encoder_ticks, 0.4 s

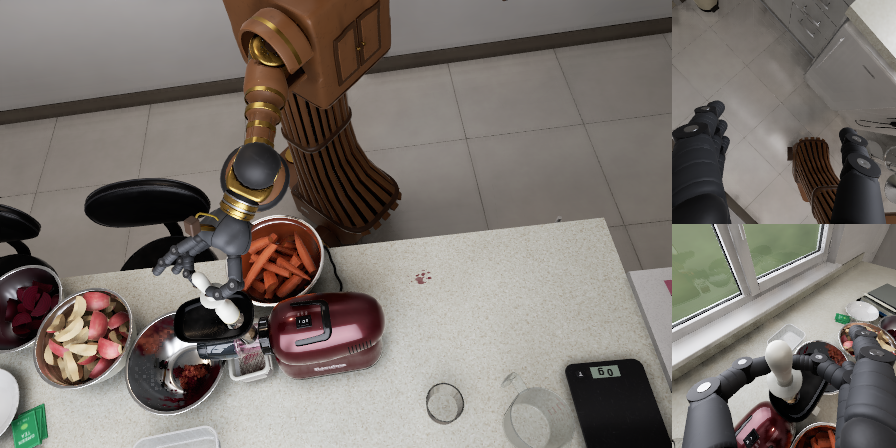R joints 65 53 85 -17 -110 119, 476 -773 460, 9 -86 -50, -99 -11 0, 15, tips 0 -20 129, 23 79 145, 0 13 130, -23 78 145. L joints 31 102 132 -74 83 -51, 418 372 324, 43 -6 -90, -5 -100 5, 126, tips 0 76 145, 23 -74 147, 0 -74 147, -23 -74 147. Torso joints 737. Camera 915 -784 1200, -40 29 -87, 74 66 -12
2786,2652,3017,1849,801,3403,15,0,-20,129,23,79,145,0,13,130,-23,78,145,2396,3214,3546,1201,2994,1471,126,0,76,145,23,-74,147,0,-74,147,-23,-74,147,737

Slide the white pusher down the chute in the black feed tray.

2730,2685,3039,1891,793,3452,0,0,-15,127,23,79,145,0,6,127,-23,78,145,2398,3211,3546,1200,2997,1472,126,0,76,145,23,-74,147,0,-74,147,-23,-74,147,737
